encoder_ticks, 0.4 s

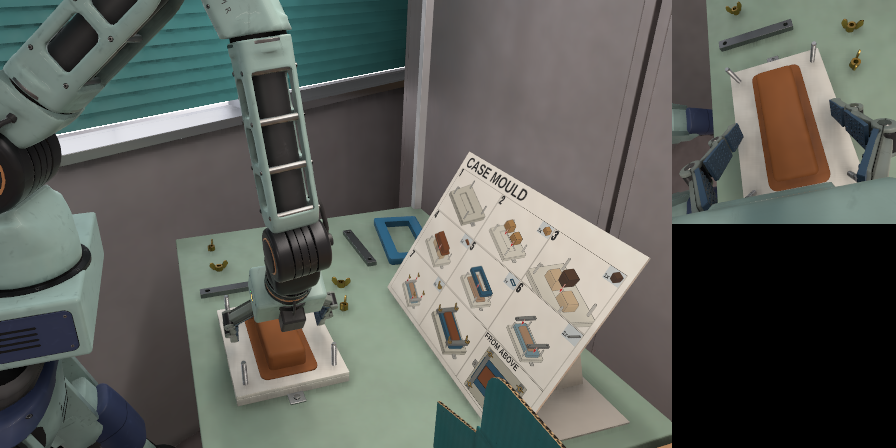R joints 18 43 -9 129 -119 -46 -173, 351 15 48, 1 60 -80, 100 -1 1, 127. Torso joints 394. Base. Camera 218 -709 568, 28 86 -42, 95 -31 -1
2251,2533,1951,3517,697,1524,82,127,394,0,0,2048

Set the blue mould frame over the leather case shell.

2228,2458,1931,3532,651,1491,152,127,394,0,0,2048
